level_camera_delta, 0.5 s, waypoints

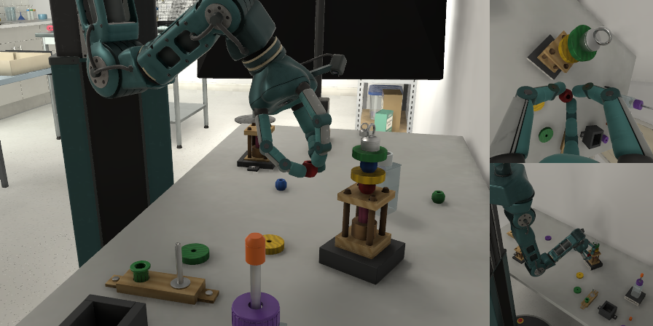R 90 222 639, 35 81 -48, -45 -30 -84, 17, tips 0 -20 152, 9 5 147, -17 10 151. Base. Camera 372, 0 33 94, 100 1 0

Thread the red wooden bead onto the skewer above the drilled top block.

R500500505500499500485t500507497i500500500m509495496 B500500500
